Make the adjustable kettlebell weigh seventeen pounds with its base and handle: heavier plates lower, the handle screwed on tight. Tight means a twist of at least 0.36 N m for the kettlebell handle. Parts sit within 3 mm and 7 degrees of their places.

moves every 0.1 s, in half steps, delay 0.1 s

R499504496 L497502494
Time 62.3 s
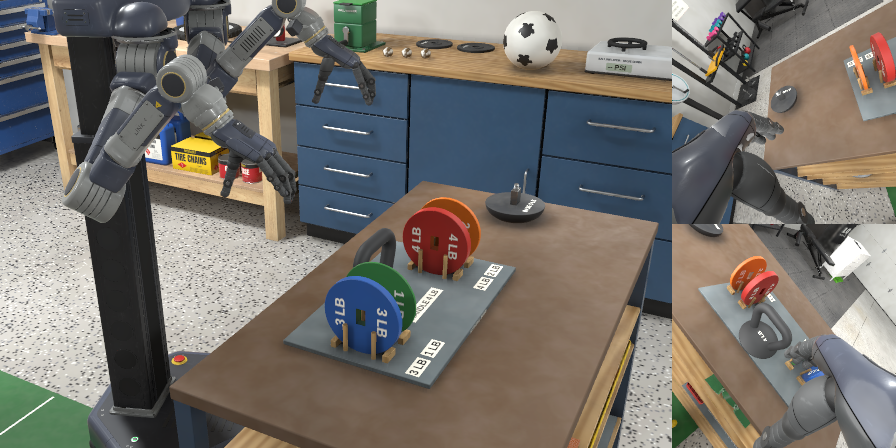C524 R468630567500600500599500487096t515488623i521606624m504606625r487607622l472604602e389636578 L507614662500600500401500513096t515512623i521394624m504394625r487393622l472396602e424617668

R497502497 L497502497 B501501500
B507506495
B514514488
B522522481
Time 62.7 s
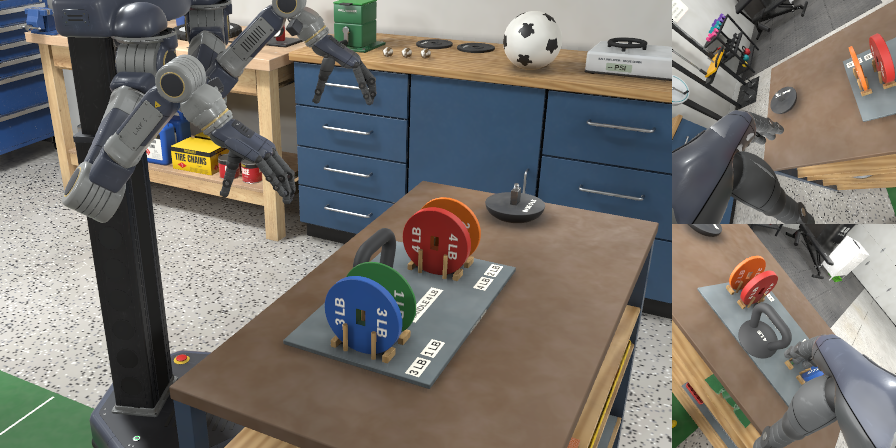C524 R468630569501600499599499485096t515488623i521606624m504606625r487607622l472604602e391636580 L508614663501600499401501515096t515512623i521394624m504394625r487393622l472396602e428617670

B529530475
B536536470
B540541466
B543544463
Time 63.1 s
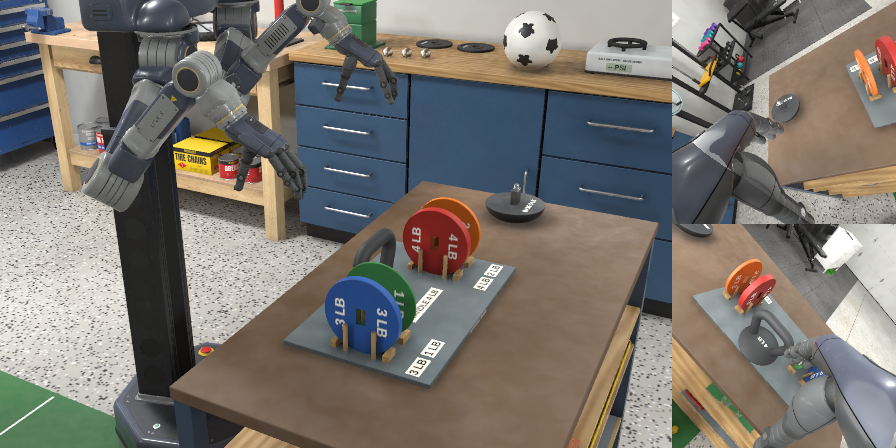C524 R476630575500600500597500477096t515488623i521606624m504606625r487607622l472604602e399636593 L524615666500600500403500523096t515512623i521394624m504394625r487393622l472396602e443617680

B546545461
B547546460
B547546460
B545545461
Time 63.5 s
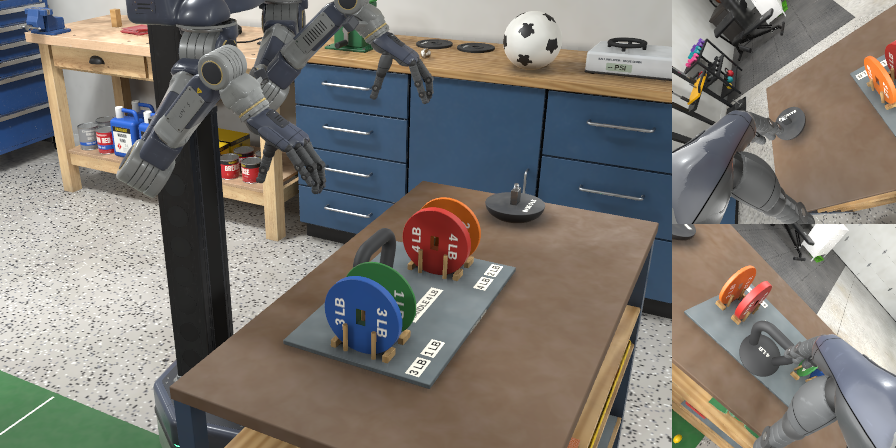C524 R485630583500600499594500465096t515488623i521606624m504606625r487607622l472604602e410636610 L544615667500600499406500535096t515512623i521394624m504394625r487393622l472396602e465617691

B543543463
B539539466
B535534471
B528528476
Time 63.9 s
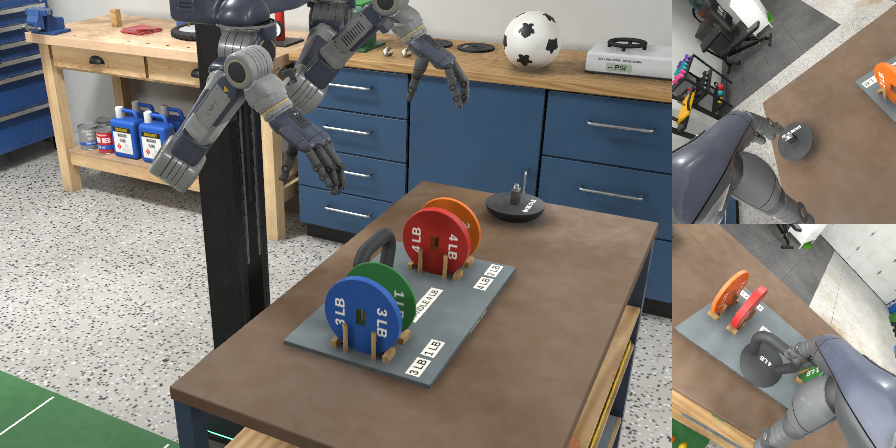C524 R492631586501600500589500455096t515488623i521606624m504606625r487607622l472604602e422636624 L559615664500600500411500545096t515512623i521394624m504394625r487393622l472396602e485617698

B522523481
B515517487
B508509493
hold
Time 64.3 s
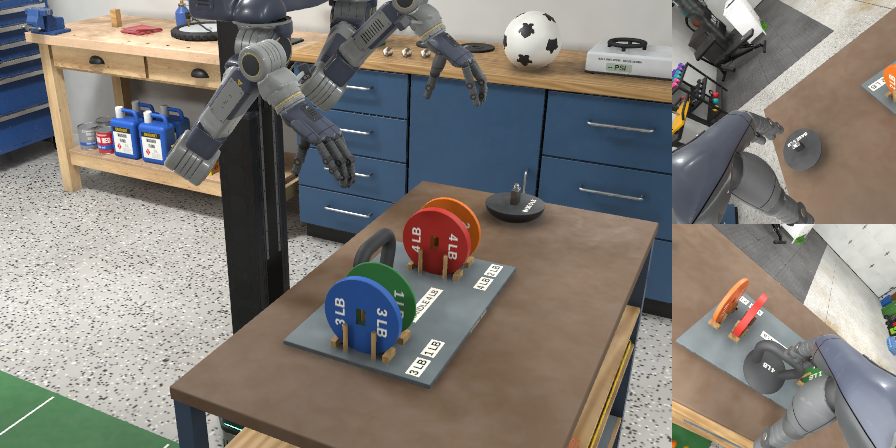C524 R498631591500600499588500452096t515488623i521606624m504606625r487607622l472604602e428635628 L569615665499600500412500548096t515512623i521394624m504394625r487393622l472396602e495617700

hold
hold
hold
hold
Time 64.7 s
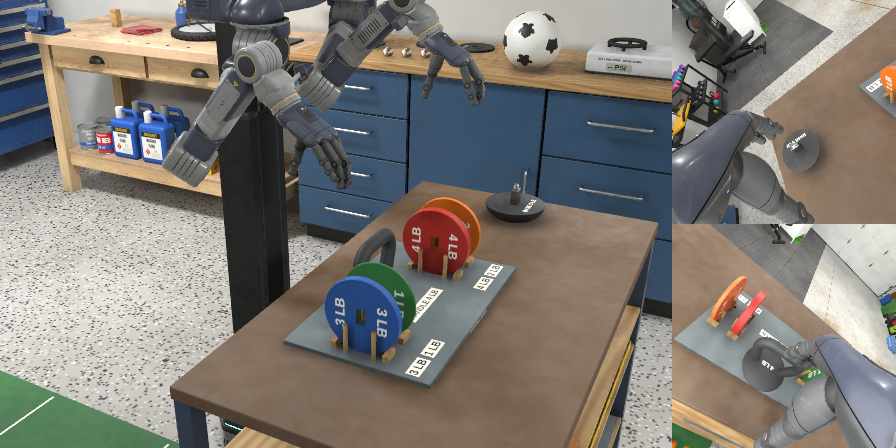C524 R495631590500600500587500451096t515488623i521606624m504606625r487607622l472604602e427635628 L566615664500600500413500548096t515512623i521394624m504394625r487393622l472396602e494617700

hold
hold
hold
hold
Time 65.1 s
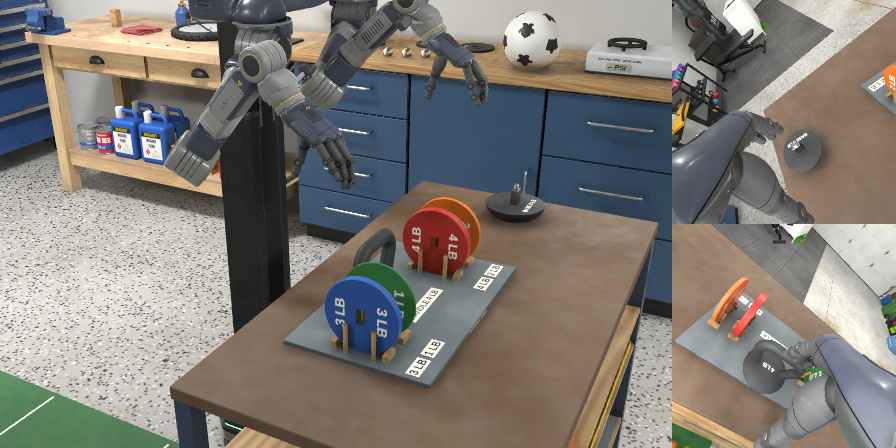C524 R497631590500600500587500452096t515488623i521606624m504606625r487607622l472604602e428635628 L567615664500600500412500548096t515512623i521394624m504394625r487393622l472396602e494617700

hold
R508500503500504500500t500508501i500492501m500492500r500492500l500494503 L507504504499496504500t500492501i500508501m500508500r500508500l500506503
R516500502499512499500t500512501i500488501m500488500r500488500l500491505 L515508507497492508500t500489501i500512501m500512500r500512500l500509505
R525502500500520497500t500512501i500487501m500488500r500488500 L524514510496486515500t500487501i500513501m500512500r500512500
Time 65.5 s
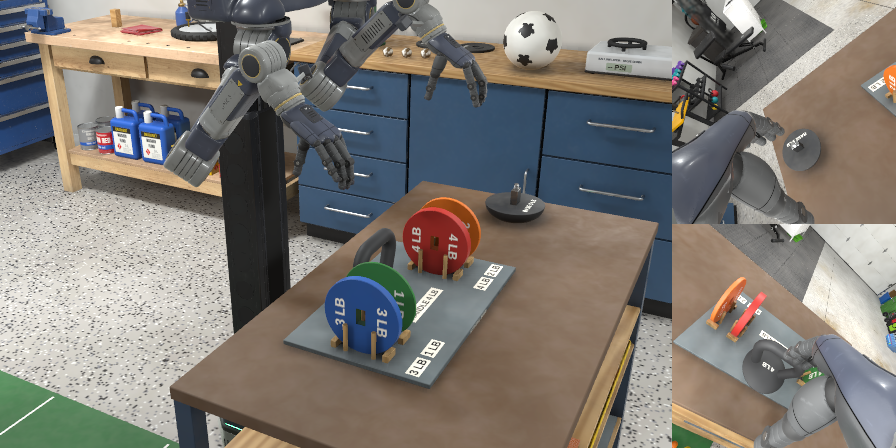C524 R498631590501600500585499448088t515495624i521597626m504599625r488599622l472599605e428636628 L569616665497600499411498546088t515505624i521403626m504401625r488401622l472401605e496616699

R535504499501528496500t500512500i500489500m500488500r500488500l501494503 L530520513494480523500t500488500i500511500m500512500r500512500l501506503
R540504498501534496500t500512500i500489500m500488500r500488500l501491503 L534522515493478527500t500488500i500511500m500512500r500512500l501509503
R542504498500534497500t500512500i500490500m500488500r500488500l501490502 L537524515493476527500t500496500i500501500m500501500r500506500
R542504498499534496500t500505500i500499500m500499500r500495500l500493501 L537524515493476527500t500484500i500507500m500504500r500505500l500507501
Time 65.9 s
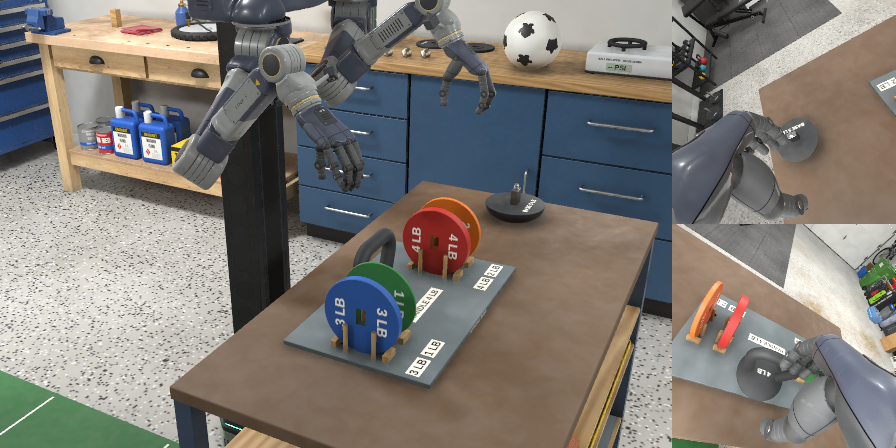C524 R505632589503600501573498431062t515508624i521585626m504585625r488585622l473589609e432636626 L574620666481598493407484533062t515492624i521415626m504414625r488414622l473411609e500613697

R541504499500536494500t501515498i500494499m500497499r500496500l499496499 L537524515493476527500t500497500i500502500m500501500l499502499
R541506499501536496500t500499500i500500499m500499500l499502498e534494478 L537524515493476524500t501486498i500509499m500506499
R544506499501536496500t500511499i500492500m500493500l499499498e537490475 L537526515493476524500t500504500i500500499m500503500
R544504496500536494500t499496501i500499501m500497501l500502499 L535526516493476527500i500499500
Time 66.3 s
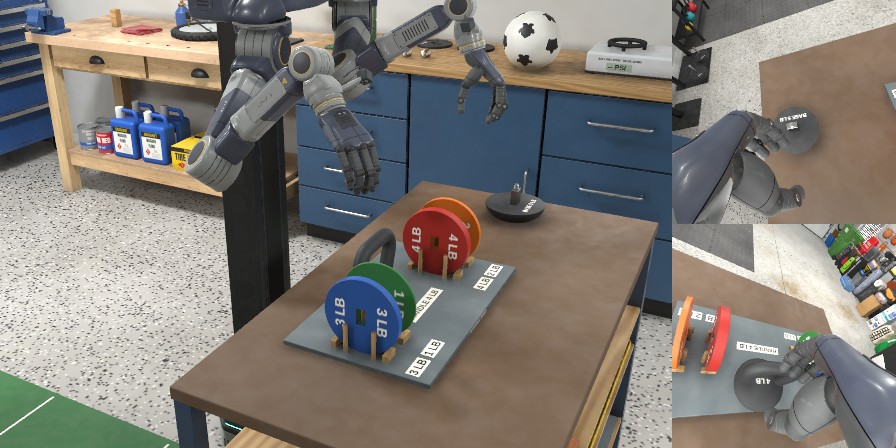C524 R517634588507600500549497413048t515517624i521579625m504580625r488580622l473583609e442635620 L583626669463591481408465515047t516481624i521421625m504417625r488417622l472416609e511608694

R542504498500534494500i500499500m500498500l500499500 L537526517493476527500l500499500
R544506499501534496500 L537526517493476527500
R544506499501536496500i500501500 L535524516493474527500
R542504498500536497500 L535526516494474525500
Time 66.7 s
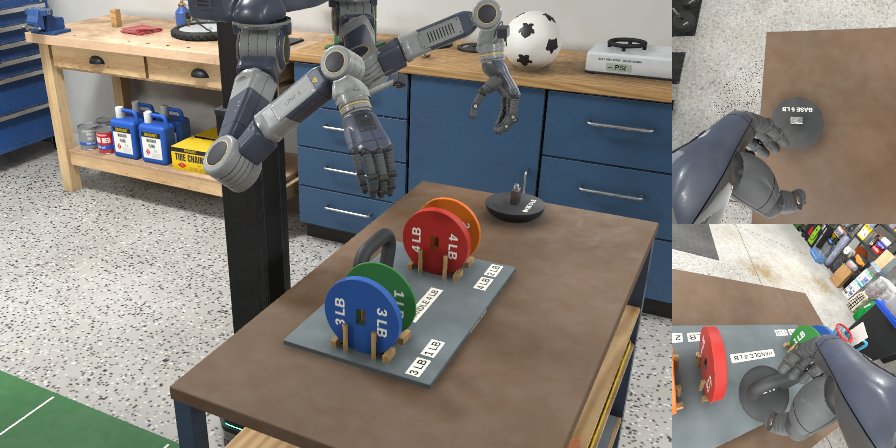C524 R527636587510599499523496403048t514515625i521578625m504578625r488580622l473582609e453634616 L591632672449580467416446501055t515488625i521418625m504418625r488417622l472415609e522604694

R541504499500536497500 L535526516494476525500
R541506499500536494500e557486487 L534526515491476525500
R542506498500534494500e557486489 L535526516491476525500e551484509
R542504498501534496500e561486494 L534526517493476527500
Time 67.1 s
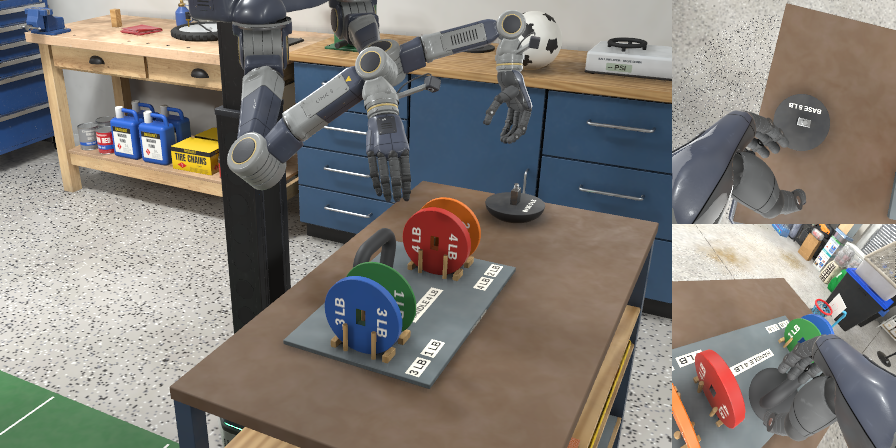C524 R536637586512599496496497400049t514515625i521579626m504578625r488580622l473582609e466631613 L598638674442566453429430490055t515488625i521418625m504418625r488417622l472415609e533601695

R544504499501536496500e562484495 L532526516494476525500
R544506499501536496500e554470489 L534528515494476525500
R544506499501534496500e540444475 L534528515493476527500
R540504498500534494500e536432471 L532526516493476527500
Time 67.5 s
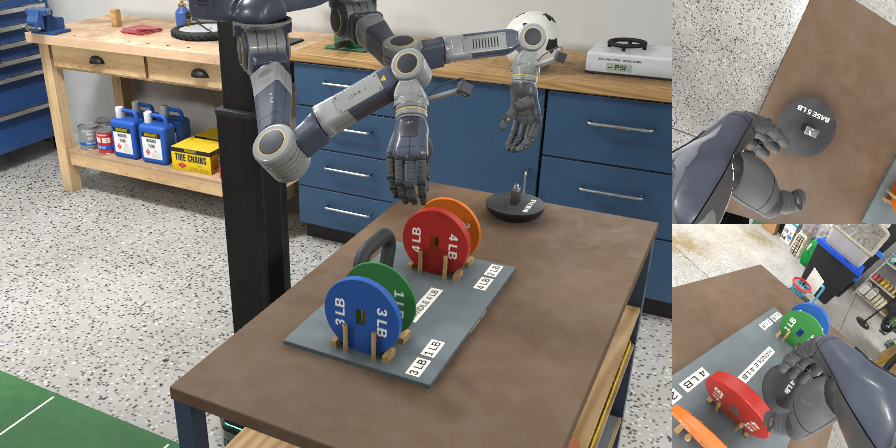C524 R545639585514599495472499404049t514515625i521579626m504578625r488580622l473582609e476627612 L605643676440553440445418483055t515488625i521418625m504418625r488417622l472415609e542600698

R535502499500532494500e537440481 L531526517493476527500
R525500500500522497500e534460492 L531526517493474524500
R517500500500514497500e523476497 L532526516493474524500
L529526516494476525500
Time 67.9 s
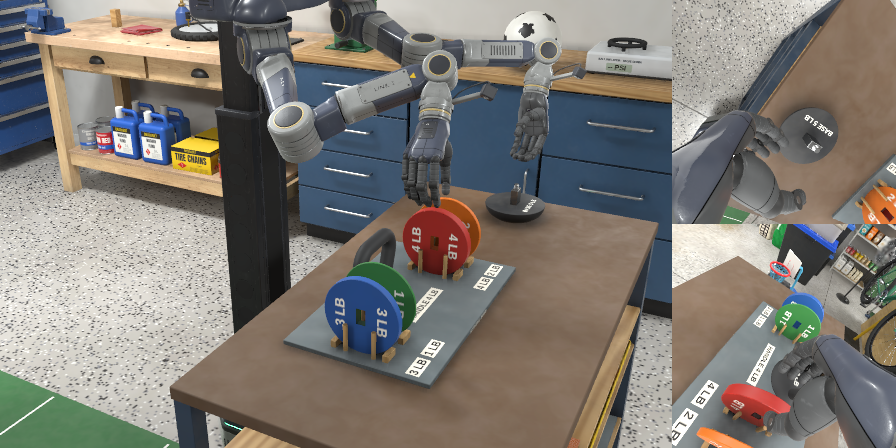C524 R553640584515598492452500412049t514515625i521579626m504578625r488580622l473582609e484614608 L613649679444535425469407480055t515488625i521418625m504418625r488417622l472415609e555600705

R500498503500502500500 L528524515494480523500
L520518512495484518500
L513510507497488511500
L504504504
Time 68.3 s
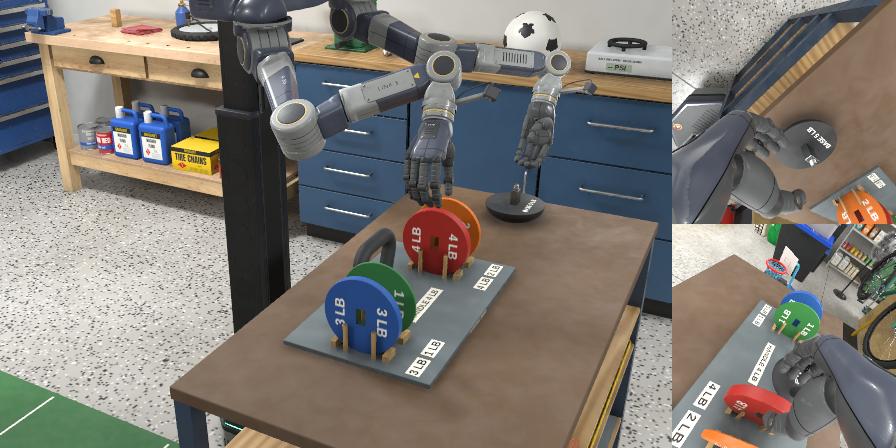C524 R553640584515598492451500413049t514515625i521579626m504578625r488580622l473582609e484614608 L618652680450525417484403480055t515488625i521418625m504418625r488417622l472415609e562601710

hold
R499498501 L497498503500500500500
L499498501
hold
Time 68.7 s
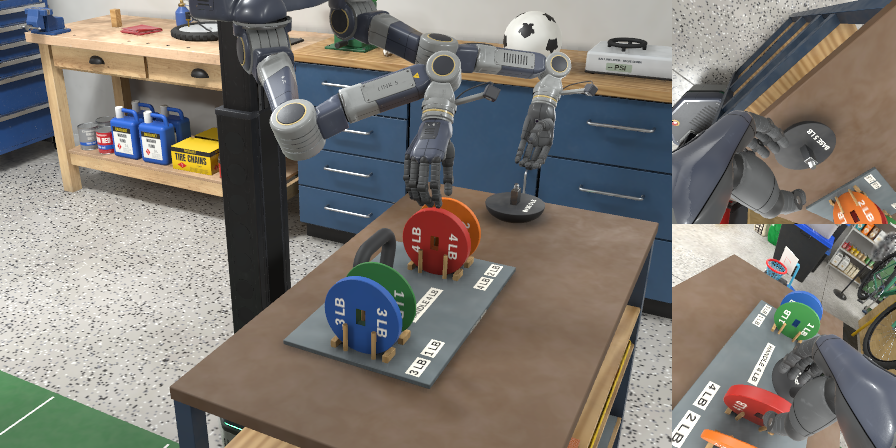C524 R553640584515598492452500413049t514515625i521579626m504578625r488580622l473582609e484614608 L619653680451524416486403480055t515488625i521418625m504418625r488417622l472415609e562601711

hold
hold
R499498504 L496498504
R497498506 L497498506
hold
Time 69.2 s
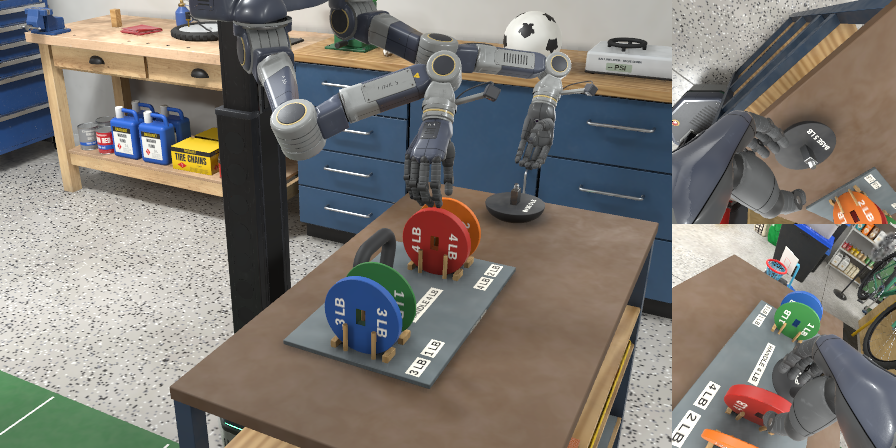C524 R553640585515598492452500412049t514515625i521579626m504578625r488580622l473582609e484614608 L619653681451524417486403480055t515488625i521418625m504418625r488417622l472415609e562601711

hold
R500498503
hold
R500502503t501505500i500495500m500495500r500495500l500495500
R500512503e500500500 L497498503
R500528503t500505500i500495500m500495500r500495500l500495500
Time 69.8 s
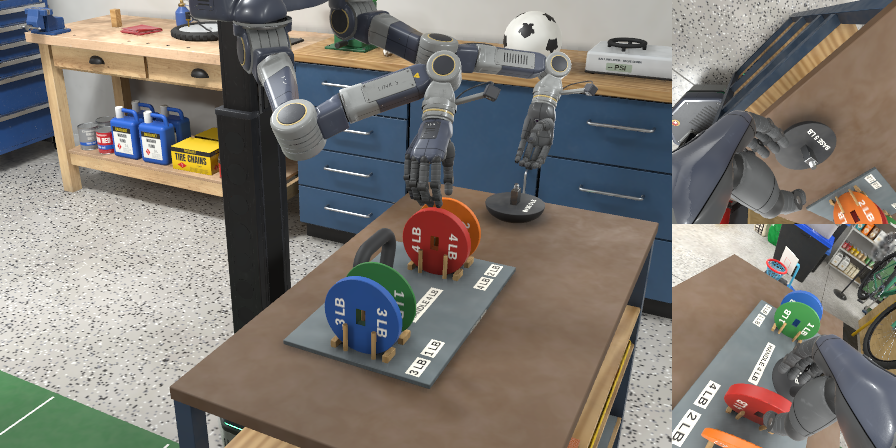C524 R553640585515598492452500412044t515517625i521576626m504576625r488577622l473579609e484614608 L619653681451524417486403480055t515488625i521418625m504418625r488417622l472415609e562601711

R501540501t500505500i500494500m500495500r500495500l500495500
R503548503t500505500i500494500m500495500r500495500l500495500
R501552504t500505500i500494500m500495500r500495500l500495500
R500552503t500505500i500494500m500495500r500495500l500495500
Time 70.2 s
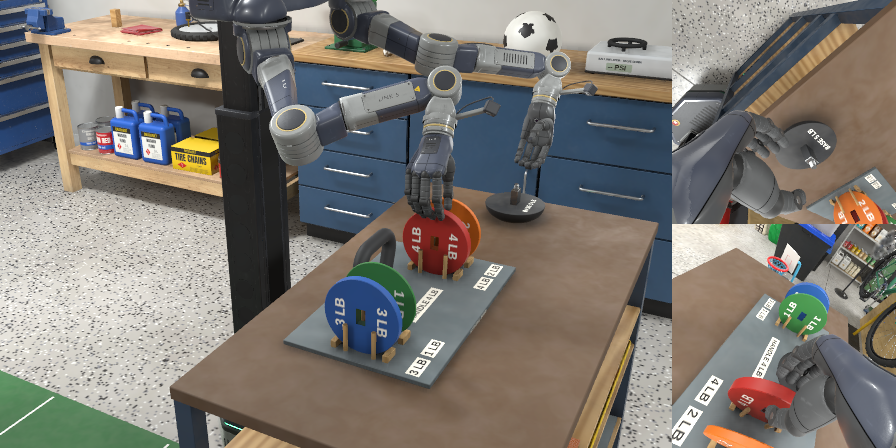C524 R554650585515599492452500412031t515523625i521569626m504569625r488571622l472573609e483619610 L619653681451524417486403480055t515488625i521418625m504418625r488417622l472415609e562601711

R499548501t500506500i500494500m500495500r500495500l500495500e494518506
R497538503t500506500i500494500m500495500r500495500l500495500
R497526503t500506500i500494500m500495500r500495500l500495500
R499516501t500506500i500499500m500495500r500495500l500495500
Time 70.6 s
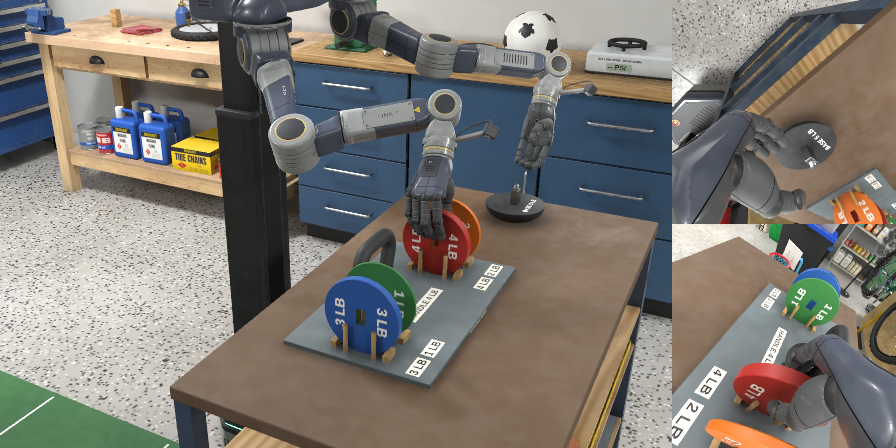C524 R554660585515599492452500412018t515530625i521563626m504563625r488564622l472566609e482623611 L619653681451524417486403480055t515488625i521418625m504418625r488417622l472415609e562601711

Rt500506499m500495500r500495500l500495500
Rt500501499i500500499m500495500r500497500l500495500
Rm500495500r500500499l500495500
Rm500495500l501500500
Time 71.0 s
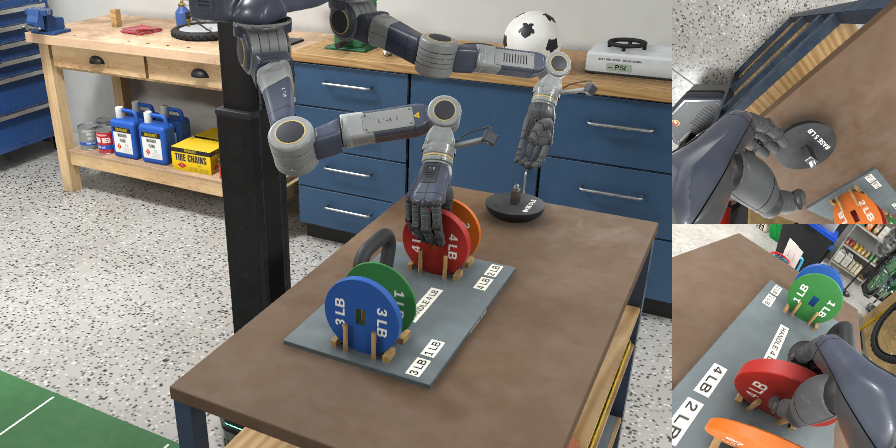C524 R554661585515599492452500412013t515532625i521563626m504557625r487562622l472561610e482624611 L619653681451524417486403480055t515488625i521418625m504418625r488417622l472415609e562601711

Rm500495500
Rt500508498i500496499m500499499r500499500l501498499
Rt502520493i499489496m500497497l500498499
Rt503531487i499483494m500494496r500496499
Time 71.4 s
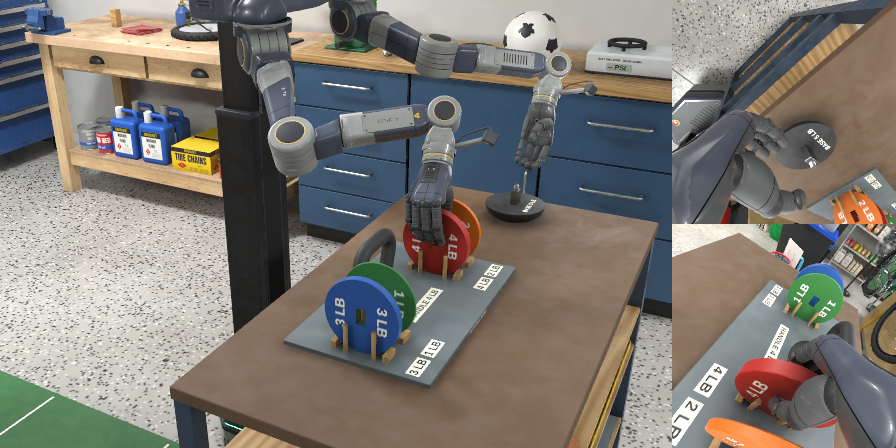C524 R554662585515599492452500412010t515533624i521562625m504553625r487562622l473560609e482624611 L619653681451524417486403480055t515488625i521418625m504418625r488417622l472415609e562602711

R499494504t504532485i499482493m501493496r501495498
R497490503t504531486m501494497 L500500503
R499478501t503530486i499481493 L501502501
R499460501 L503502503
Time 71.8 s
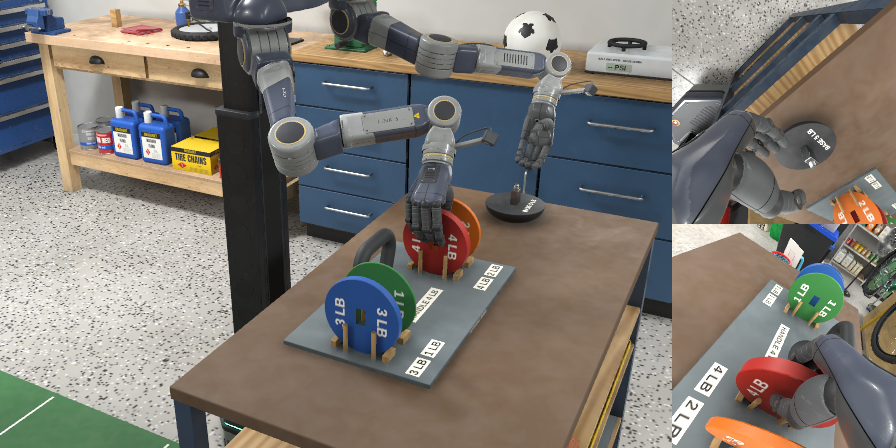C524 R554661585515599492452500412007t516535624i521562625m505552624r488561621l472561609e482624611 L619653681451524417486403480055t515488625i521418625m504418625r488417622l472415609e563602711

R497436503t504531485i500482493m500493496r500496499
R494414506499500499500e510460485
R484392513504500496500e506458483
R474388519510502493500e490446476
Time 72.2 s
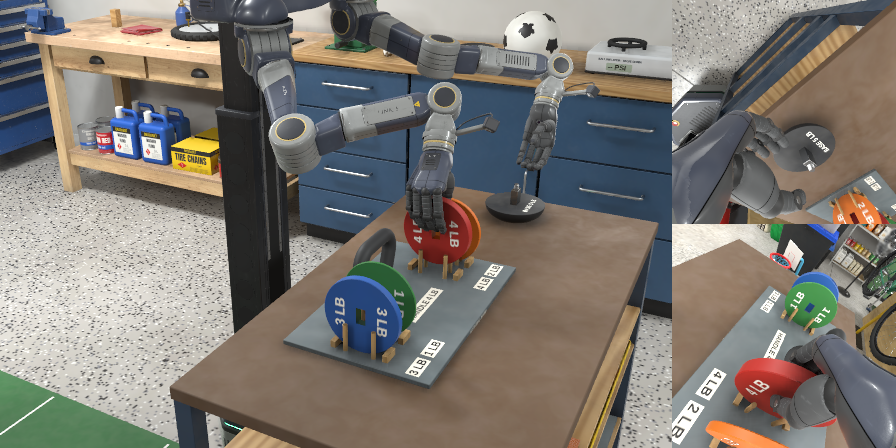C524 R553650585516598493452502412008t516535624i521562625m504554625r488562622l472561609e482618609 L620653680451524417486403480055t515488625i521418625m504418625r488417622l472415609e563602711

R464398526517500492500e469414463
R457404533523500489500e451396461
R464414541526500486500e454408472
R482432551527500488500e472434485
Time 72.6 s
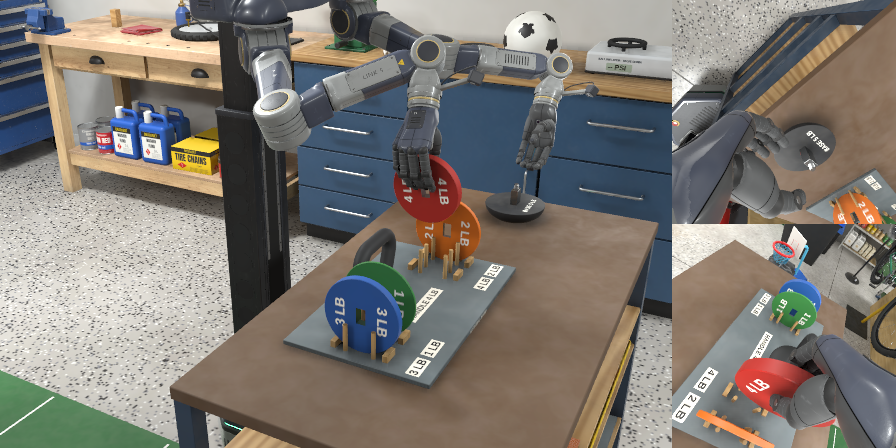C524 R547632590523597504452515413008t516535624i522562625m504554625r488562622l472560609e475604603 L619653680451524417486403480055t515488625i521418625m504418625r488417622l472415609e563602711

R509454561527500488500e497454494
R537474573526500486500e511456497
R555490580526500486500e525458500
R557496581526500486500e528456503 L499500504e503500503
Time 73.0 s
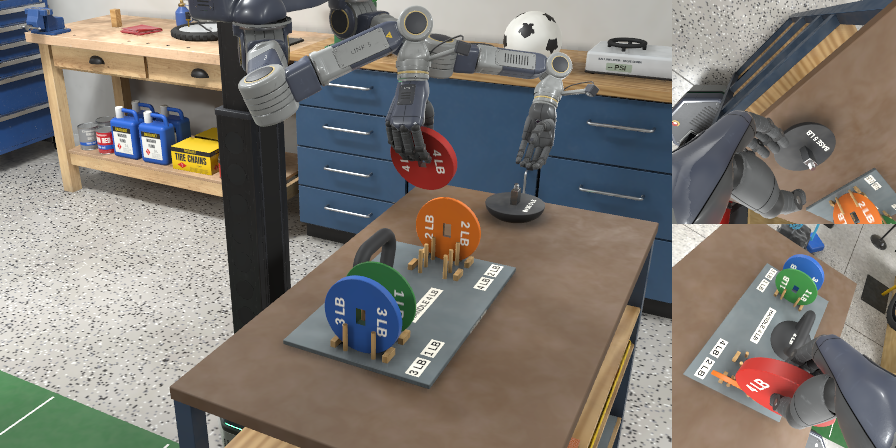C524 R550624605534591524456538419008t516536624i522563626m504554626r488562622l472560609e474591601 L619653680451524417486403480055t515488625i521418625m504418625r488417622l472415609e563602712

R557496579527500485500e527456505
R555498580527500485500e531472506
R557500579527500485500e542500509
R561502577527500485500e549522511
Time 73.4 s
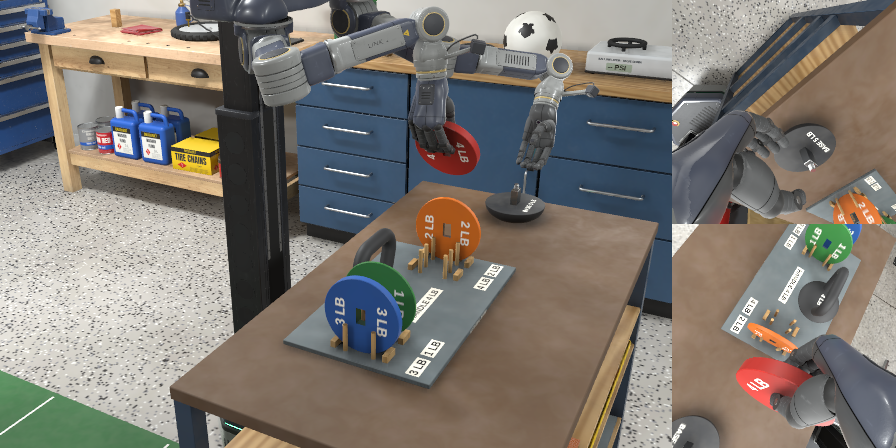C524 R564626623543580541461557428008t516536623i522564626m504555626r487563622l472561609e481586602 L619653680451524417486403480055t515488625i521418625m504418625r488417622l472415609e563602711

R564512569527500485500e549538513
R566524562527500485500e546552516
R566538553527500485500
R569544548527500485500
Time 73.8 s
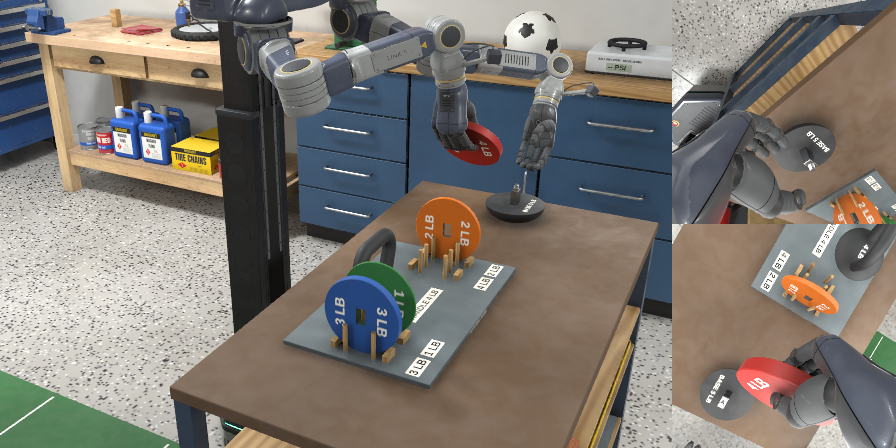C524 R579631638551566556468574441008t516537623i522565626m504555626r487563622l472561609e490597605 L620654680451524417486403480055t515488625i521418625m504418625r488417622l472415609e563602711

R570546543526500486500
R570548543526498486500
R569546545526500483500
R564544543524500485500e535546536
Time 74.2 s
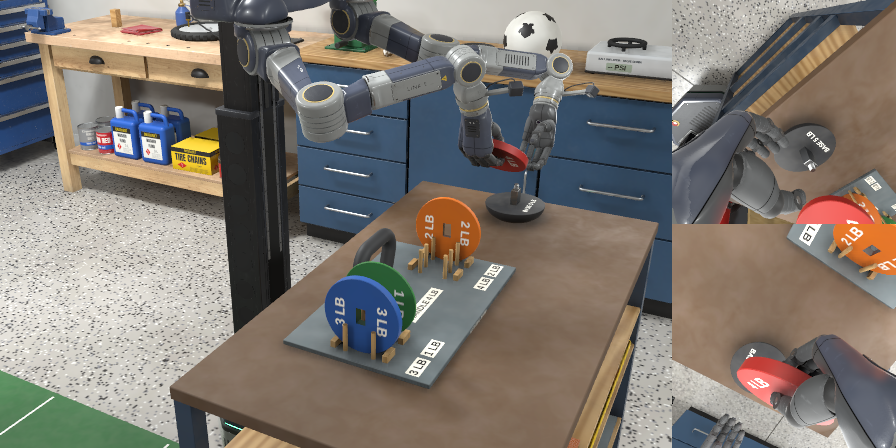C524 R596643648556548567476587457008t516538623i522565626m504556626r487564622l472561609e498610612 L620654680451524417486403480055t515488625i521418625m504418625r488417622l472415609e563601711

R552534536521500488500e533532532
R534520526514500492500e524522524
R517504514509500494500e515512516
R504492507504500496500e508502506
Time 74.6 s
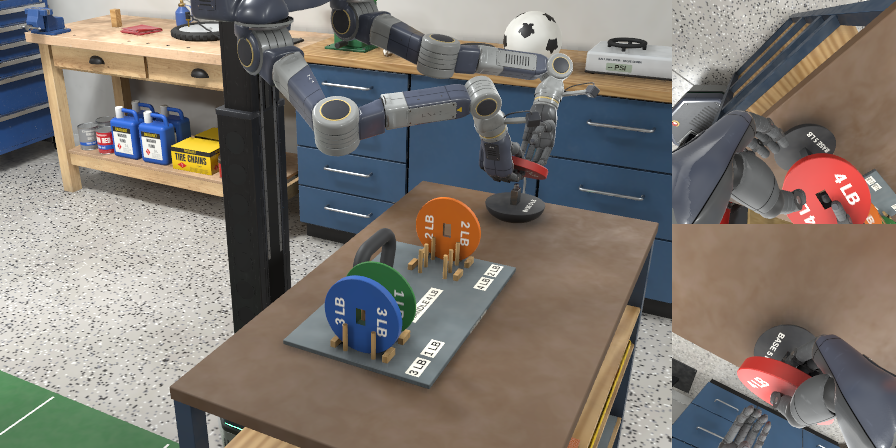C524 R607652655559536572483593468008t516538623i522566626m504556626r487564622l472561609e503616618 L620654681451524417486403480055t515488625i521418625m504418625r488417622l472415609e563601711

Re504498501
hold
hold
hold
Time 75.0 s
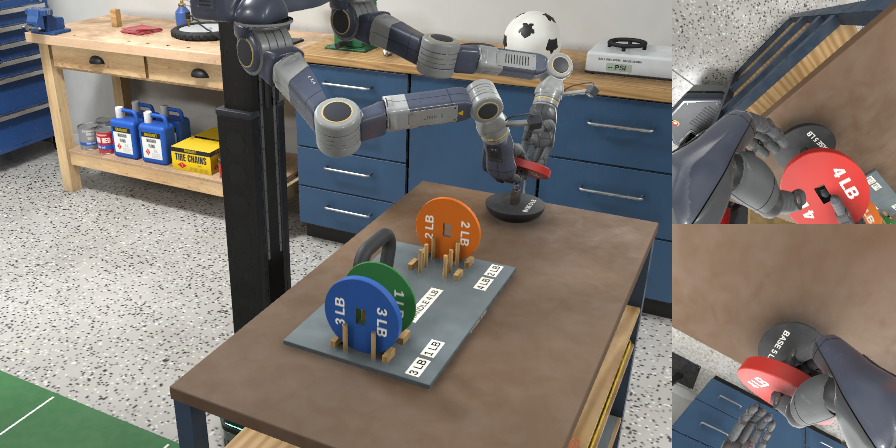C524 R607651655560534572484594469008t516538623i522566626m504556626r487564622l472561609e503616618 L620653680451524417486403480055t515488625i521418625m504418625r488417622l472415609e563601711

hold
R493488501 L494496503
R493486501
L494496503
hold
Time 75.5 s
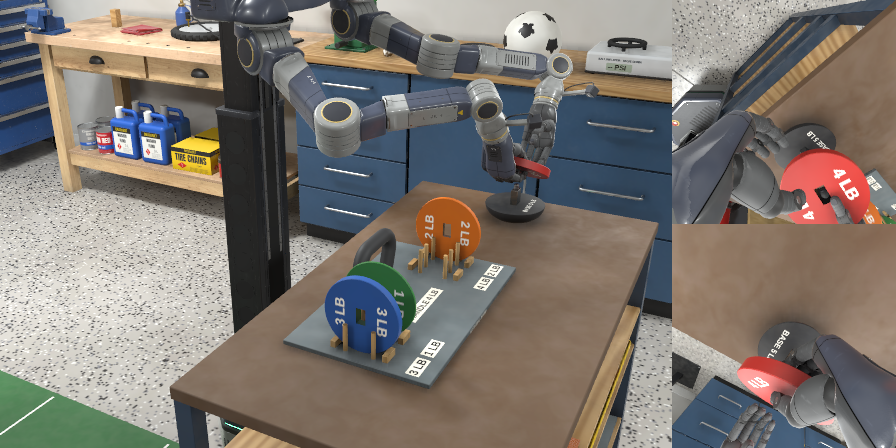C524 R607651656560534572484594469008t516538623i522566626m504556626r487564622l472561609e503616617 L619653681451524417486403480055t515488625i521418625m504418625r488417622l472415609e563601711

hold
L492510494499502504500t500496500i500504500m500504500r500504500l500504500
L488522481498504507500t500495500i500505500m500505500r500505500l500505500
L481532469497504508500i500505500m500505500r500505500l500505500
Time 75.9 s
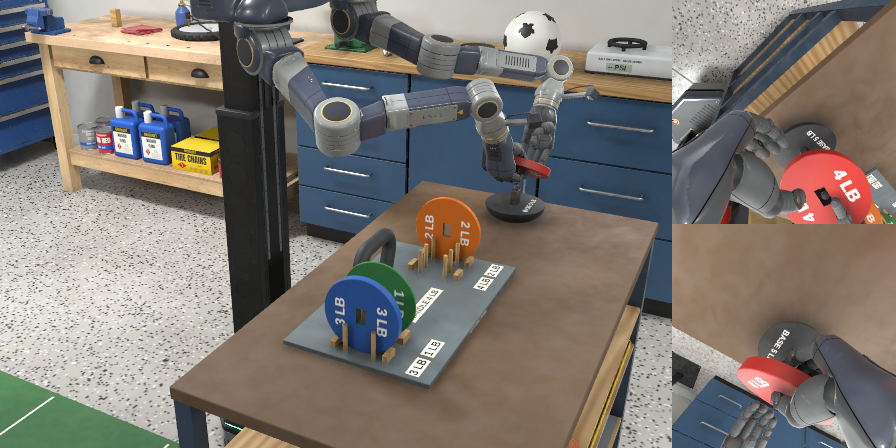C524 R607651656560534572484594469008t516538623i522566626m504556626r487564622l472561609e503616617 L618656678449522417488403481049t515485625i521421625m504421625r488420622l472419609e563603712

L477534461497504511500t500496500i500505500m500505500r500505500l500505500
L476518464497502508500t500496500i500505500m500505500r500505500l500505500
L479498473t500496500i500505500m500505500r500505500l500505500
L483488480t500495500i500505500m500505500r500505500l500505500
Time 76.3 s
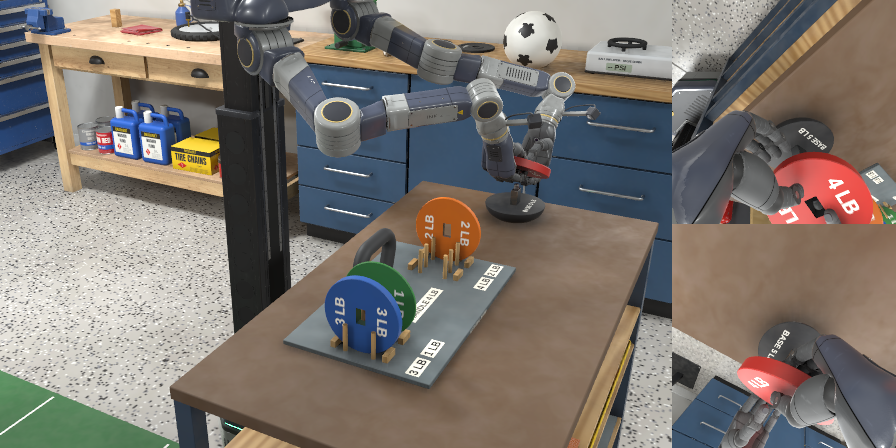C524 R607651655560534572484594469008t516538623i522566626m504556626r487564622l472561609e503616617 L614661670446517418494402483038t515480625i521427625m504427625r488427622l472425609e563605712

L489488489t500495500i500505500m500505500r500505500l500505500
L492492497t500495500i500505500m500505500r500505500l500505500
Lt500495500i500506500m500505500r500505500l500505500
Lt500495500i500506500m500505500r500505500l500505500
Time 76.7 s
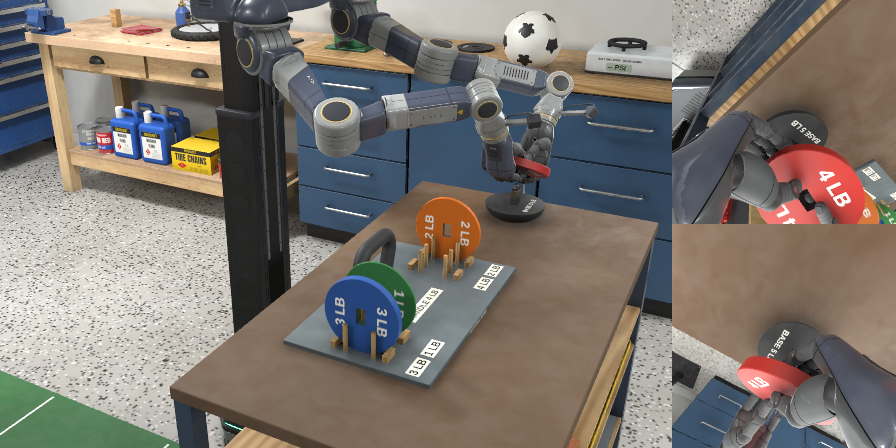C524 R607651655560534572484594469008t516538623i522566626m504556626r487564622l472561609e503616617 L613659668446518418494402483027t515475625i521433626m504433625r488432622l472431609e562605711

Lt500499500i500501500m500505500r500501500l500505500
R496490501503500500500 Lm500505500l500505500
Lt500496499i500503499m500501499r500501499l500506500
Lt500490498i500507499m500501499
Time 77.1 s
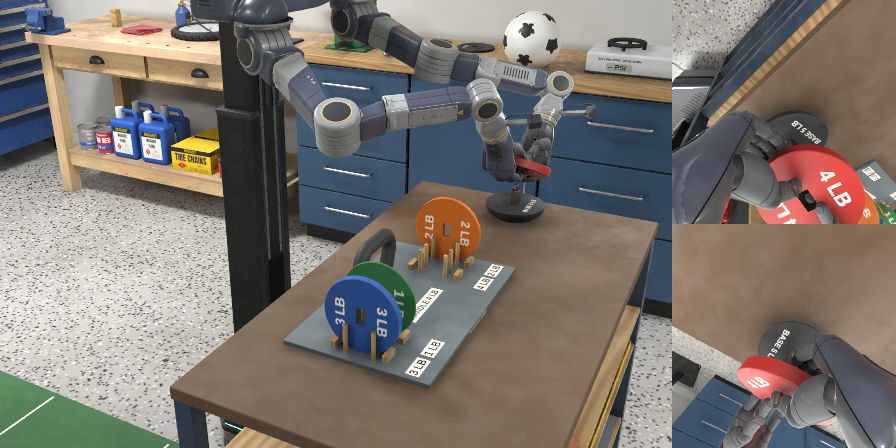C524 R607651655560534573484594470008t516538623i522566626m504556626r487564622l472561609e503616617 L613659668446518418494402483024t515475625i521435626m504437626r488434622l472438609e562605711

Lt501485496i500509498m500502498
R496496504t502521491i499483495m500492496r500495498l500499500 Lt501482495i500509497m500504498
R497490506t500507498i499494499m500497499r500498500 Li499508498
R497482506500500500500t500499500i500501500m500501500r500501500l500501500 Lt501485496r500502500
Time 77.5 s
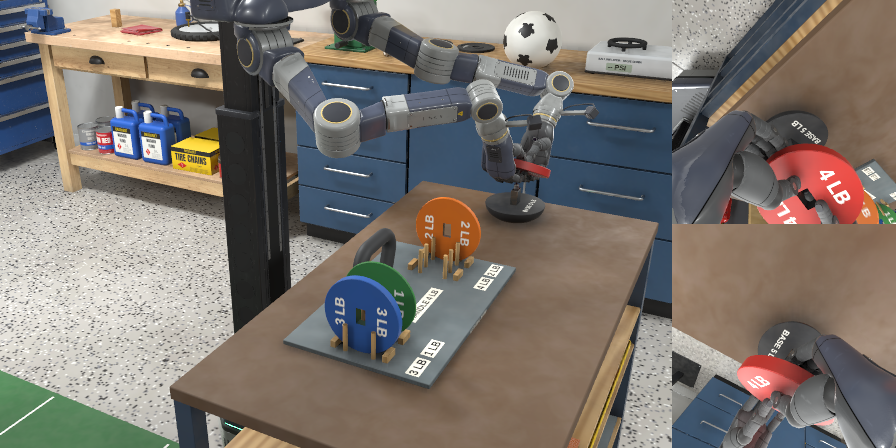C524 R607651656560534573484594470009t517539623i522568627m503558627r487565623l472562609e503616618 L614659668446518418494402483020t516471624i521436625m504437625r488434621l472440609e562605711

Rt500496500i500500499m501500499r500501500l500501500 L496496501i499509498m500504499
R496488504t500494500i500499499m501499498r500501499l500502499
R494492503499498501500t500494501i500498499m500499498r500501499l500502499 L494496500503500497500
R494492500t499487501i500503499m500507497r501505499l500509499 L494496503504500496500
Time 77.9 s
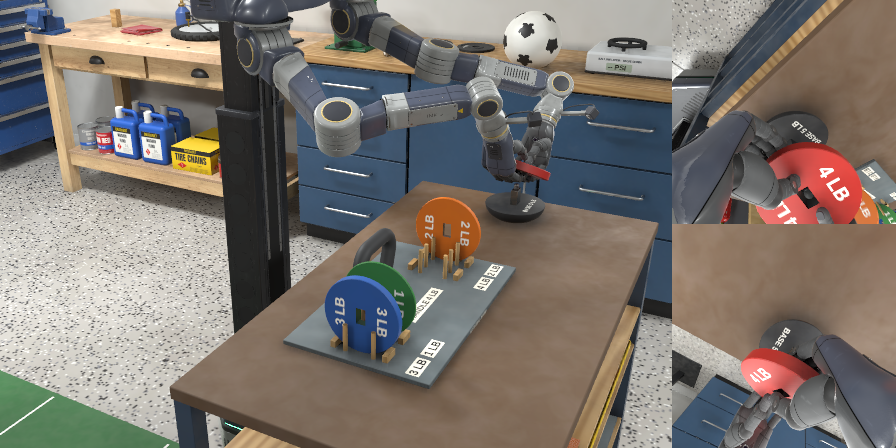C524 R607650656559534573484594469023t517534623i521577627m504567629r487572623l472568609e503616617 L614660668446518418494402483020t516471624i520435626m504437625r488435621l472440609e562605711

R494494497496496504500t499488501i500501498m500508496r501505498 L494494503506498494500
R493494496494494506500t499490501i500497498m500505495r501504498l500507500 L494494503509498494500t499489497i500511497r500501500
R492496494493492507500i500493499r501500498l501503500 L494494506510498493500m500505498r500502499
R492496491491490508500i499492499m501497497r501498499 L497494508513496490500
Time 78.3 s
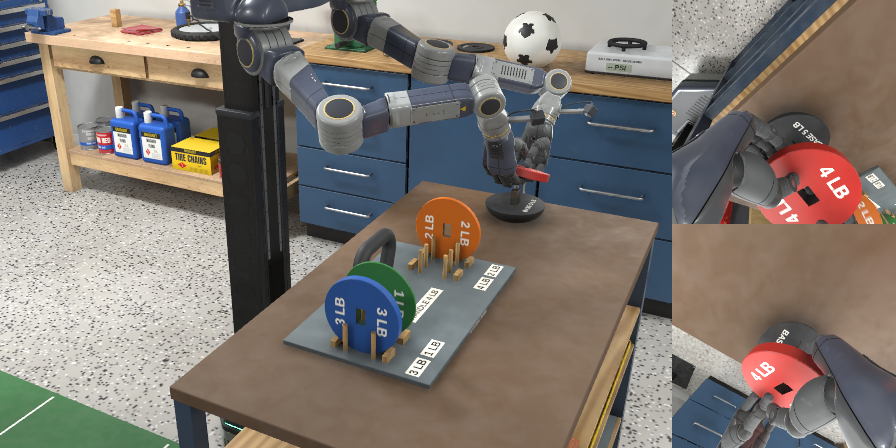C524 R607650655556537574483593466043t515523624i521583625m504578625r488580621l472578609e504614618 L613660668448524418491403478018t515469624i521436626m504436626r487434622l472440609e560604709

R492498489489488508500i499491500m501495498r500497499l500499500 L497494508514494489500
R492498491487488507500i500490500m501492498r500496499l500497501 L493492507514496489500
R492500494486488508500i500490500m500490498r500496500l500496501 L491492506514496489500e479492484
R492502491486488508500i500490499m500490498r500496500 L493492504516496487500i500510497m501506497
